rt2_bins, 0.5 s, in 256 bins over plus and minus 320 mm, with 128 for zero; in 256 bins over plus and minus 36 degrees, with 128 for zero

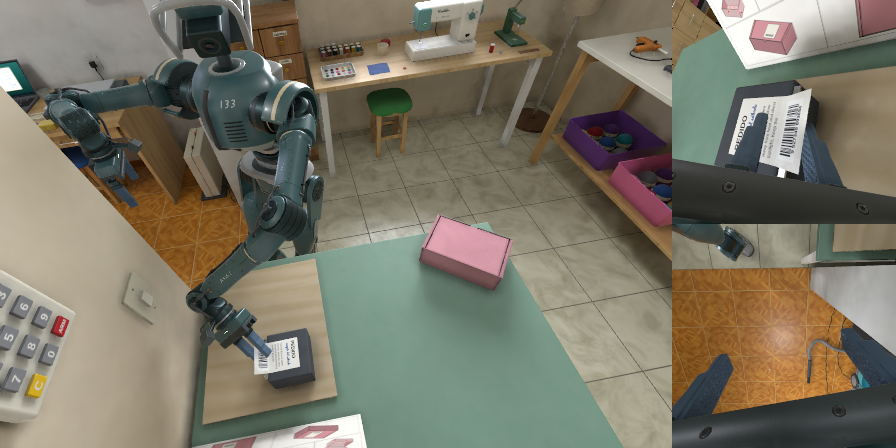R 388 -130 1140, -1 0 -100, 64 77 0, 110. L 555 374 901, 14 80 -58, 47 -57 -68, 33. Base. Camera 651 722 1727, -52 -36 -78, -48 87 -8

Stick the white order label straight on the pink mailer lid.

0 128 128 128 128 128 128 0 129 127 130 128 128 128 254 128 128 128
